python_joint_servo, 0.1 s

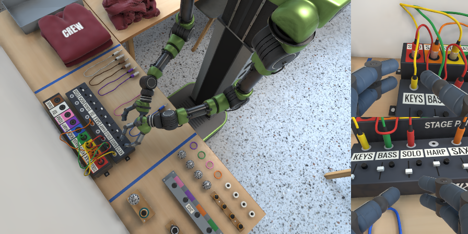R joints -19 -12 95 52 -30 50, 551 -58 838, 86 -1 -50, 1 -100 4, 22, tips 0 -20 145, 12 19 147, -12 19 146. L joints -18 -5 98 47 -31 51, 625 49 929, 94 3 -35, 1 -100 -6, 26, tips 0 22 145, 12 -21 147, -12 -21 146. Torso joints 664. Base. Camera 696 354 2020, -29 -22 -93, -77 63 9
right.servo_j([-0.329, -0.213, 1.664, 0.900, -0.518, 0.879])
right.gripper.move(0.022)
right.move_thumb(0.000, -0.020, 0.145)
right.move_index(0.012, 0.019, 0.147)
right.move_middle(-0.012, 0.019, 0.146)
left.servo_j([-0.310, -0.084, 1.710, 0.814, -0.537, 0.889])
left.gripper.move(0.026)
left.move_thumb(0.000, 0.022, 0.145)
left.move_index(0.012, -0.021, 0.147)
left.move_middle(-0.012, -0.021, 0.146)
torso.move(0.664)
base.move(0.000, 0.000, 0.000)

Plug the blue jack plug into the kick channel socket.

right.servo_j([-0.346, -0.223, 1.748, 0.661, -0.689, 1.245])
right.move_middle(-0.012, 0.019, 0.147)
left.servo_j([-0.309, -0.122, 1.833, 0.624, -0.686, 1.186])
